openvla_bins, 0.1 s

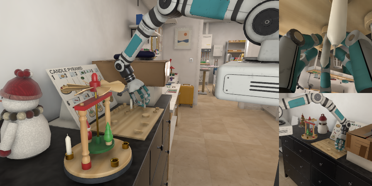R 27 56 1010, 49 85 19, 52 -46 72, 28, tips 0 -22 147, 21 -7 147, 13 18 146, -13 18 147, -21 -7 147. Base. Camera 1291, 0 -98 -22

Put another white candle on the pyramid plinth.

128 128 128 128 128 128 43 128 130 128 126 129 128 128 127 129 129 127 128 130 129 128 128 128 128
